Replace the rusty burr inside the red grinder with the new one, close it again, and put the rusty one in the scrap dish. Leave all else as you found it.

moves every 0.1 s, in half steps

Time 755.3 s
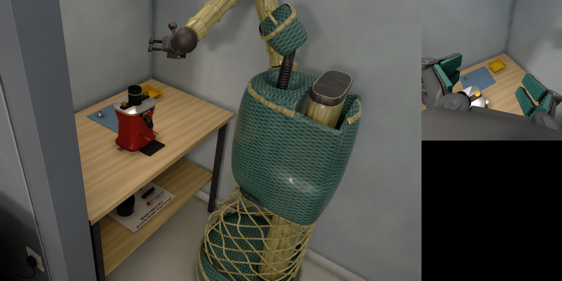C535 R466640603462548579592526529112e556570647

hold
B500500501
B500500505
B500500511
B500500517
B500500523
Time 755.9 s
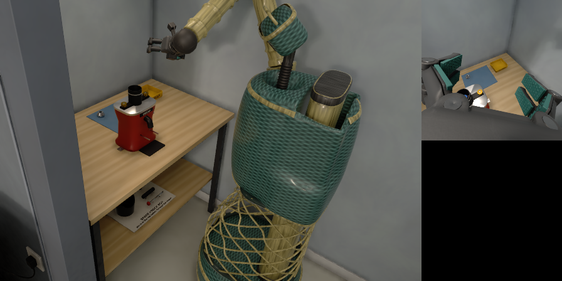C535 R465640600460548578591526531112e553570646

R500500497 B500500528
B500500533
B500500538
B500500544
B500500548
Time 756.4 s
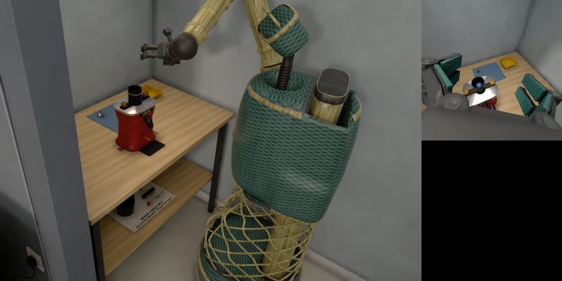C535 R460640582450548572586526543112e542570640

B500500553
B500500557
B500500561
R500500497 B500500565
B500500569
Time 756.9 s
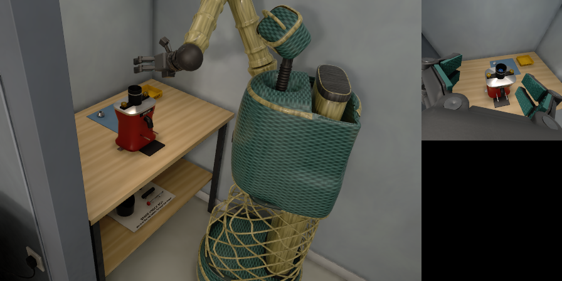C535 R457640556437548561577526559112e525570626

B500500572
B500500575
B500500578
B500500581
B500500583
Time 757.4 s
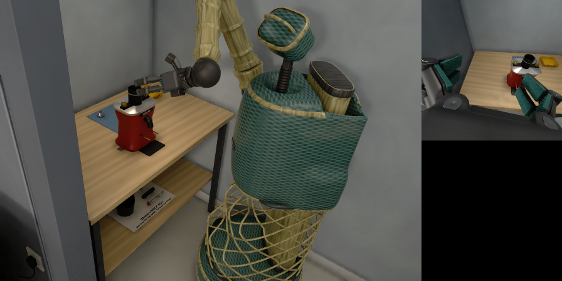C535 R463640514421548539555526579112e507570604

B500500584
B500500585
B500500586
B500500587
B500500587
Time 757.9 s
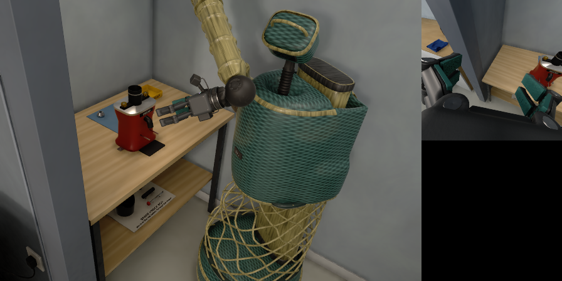C535 R481640478414548515530526592112e496570574

B500500587
B500500587
B500500586
B500500584
B500500583
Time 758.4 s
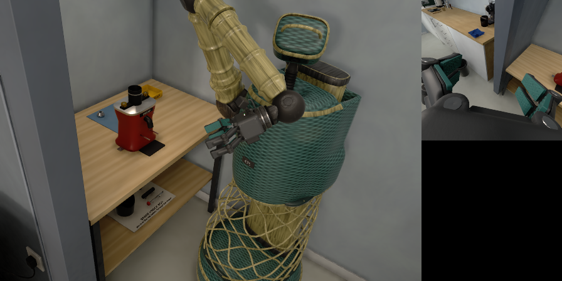C535 R515640444414548484496526596112e496570542

B500500581
B500500579
B500500576
B500500573
B500500570
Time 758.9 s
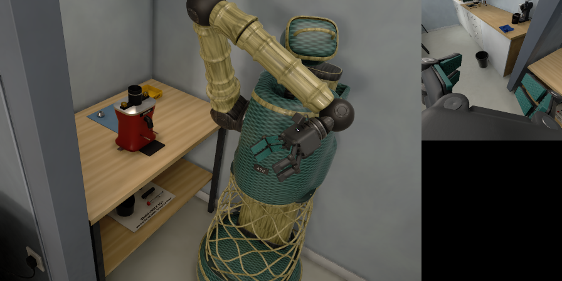C535 R547640427421548461471526592112e503570514

B500500566
B500500562
B500500559
B500500555
B500500550
